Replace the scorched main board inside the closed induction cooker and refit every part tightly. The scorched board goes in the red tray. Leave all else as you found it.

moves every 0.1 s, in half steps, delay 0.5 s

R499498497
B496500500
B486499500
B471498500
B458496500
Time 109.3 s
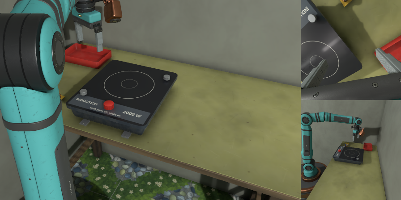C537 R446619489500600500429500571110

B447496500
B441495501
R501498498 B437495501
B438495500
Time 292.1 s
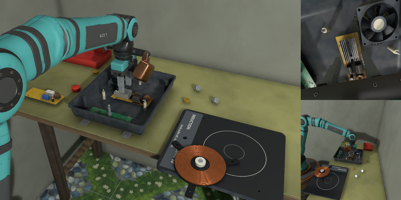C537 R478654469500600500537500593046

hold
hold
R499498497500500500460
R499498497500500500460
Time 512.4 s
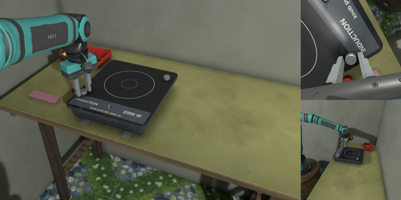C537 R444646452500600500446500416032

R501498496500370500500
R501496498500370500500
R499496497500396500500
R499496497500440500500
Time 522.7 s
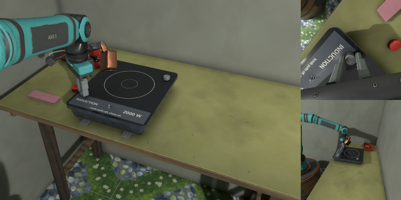C537 R444646452500600500460500592023

R499496497500564500509
hold
hold
R501498498500474500500
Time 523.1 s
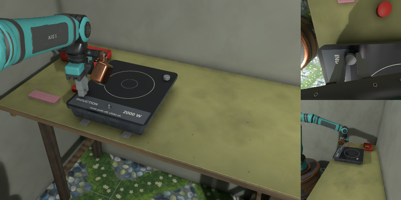C537 R444646452500600500530500595023

R501498498502432501500
R501498498502392501500
R501498496500374500500
R500496496500370500500
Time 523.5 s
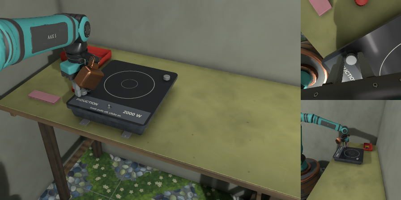C537 R444646452500600500564500577032

R499496497500368500500
R499496497502368501500
R501498498502368501500
R501498498502370501500
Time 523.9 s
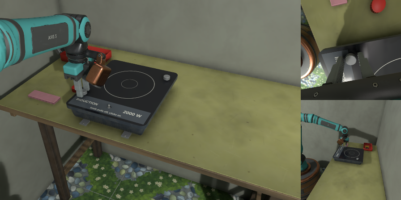C537 R444646452500600500525500597032

R501498498500370500500
R499498497501370498500
R500498496502368501500
R500496496502368501500
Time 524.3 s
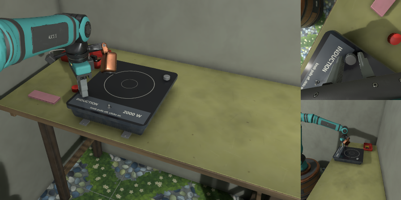C537 R444646452499600500438500578032

R501496498502368501500
R501496498500370500500
R501498498500370500500
R501498498500370500500
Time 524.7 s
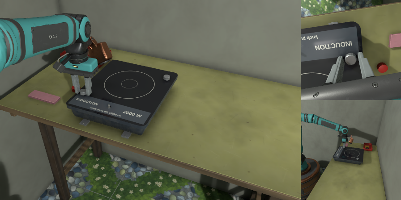C537 R444646452500600500400500509032

R501498498502368501500
R499496497500368500500
R499496497500368500500
R499496497500370500500
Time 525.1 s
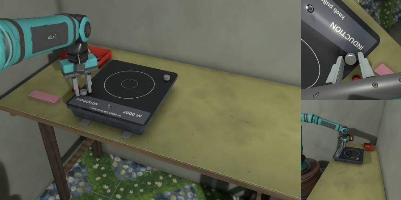C537 R444646452500600500425500433032

R501498498500370500500
R501496496500370500500
R501496498500368500500
R501496498500386500500
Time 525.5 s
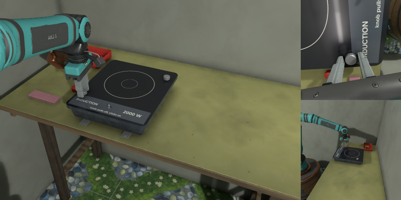C537 R444646452500600500498500400032

R501498498500428500500
hold
R499498497500492500500
hold
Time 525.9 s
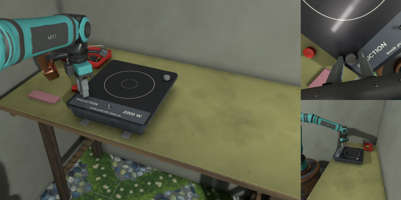C537 R444646452500600500564500423032

hold
hold
R501496498500502500468
hold
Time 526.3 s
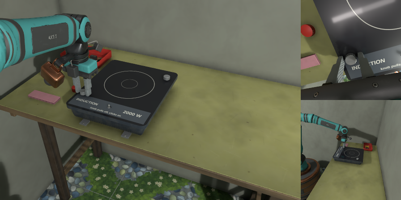C537 R444646452500600500590500456032

hold
hold
R499498497500516500500
R499498497500558500500
R499498497500598500500
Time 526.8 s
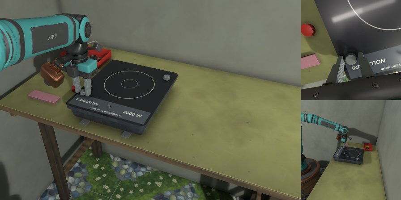C537 R444646452500600500590500456023

R499498497500624500500
R499498497500630500500
R499498497500630500500
R499498497500630500500
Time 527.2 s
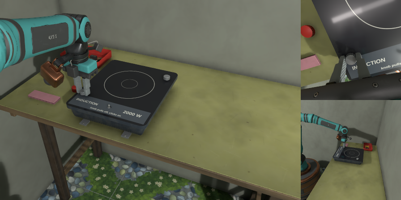C537 R444646452500600500584500445023

R499498497500630500500
R499498497500632500500
R499498497499632502500
R499498497499632502500
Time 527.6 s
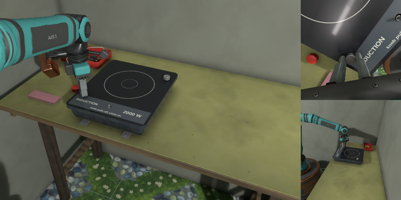C537 R444646452500600500531500405023

R499498497500630500500
R499498497500630500500
R499498497500630500500
R499498497500632500500
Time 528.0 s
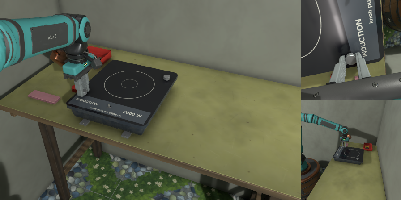C537 R444646452500600500452500412023

R499498497500632500500
R499498497500630500500
R499498497500630500500
R499498497500630500500
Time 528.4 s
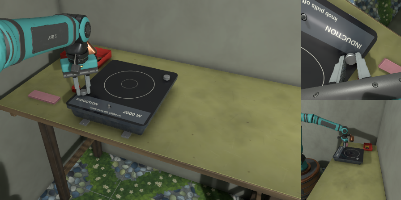C537 R444646452500600500401500485023

R499498497500632500500
R499498497500616500500
R499496497500586500500
R499496497500560500500
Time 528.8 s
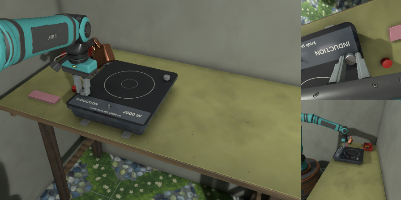C537 R444646452500600500421500561023

R499496497500548500500
R499496497500544500500
R499496497500544500500
R499496497500544500500
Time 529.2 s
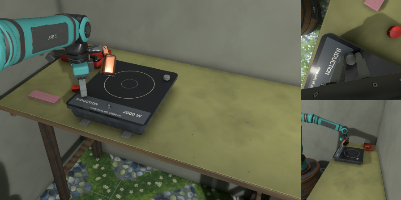C537 R444646452500600500481500598023

R499496497500544500500
R499496497500544500500
R499496497500544500500
R499496497500540500500
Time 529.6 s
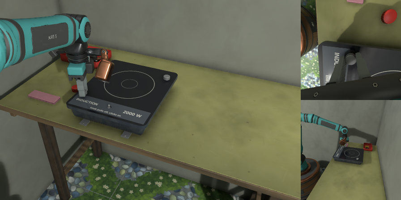C537 R444646452500600500506500600023

R499496497500530500500
R499496497500522500500
R501498498500492500500
hold
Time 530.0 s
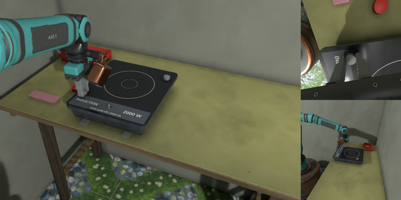C537 R444646452500600500536500593023

hold
hold
hold
R501496498500498500511
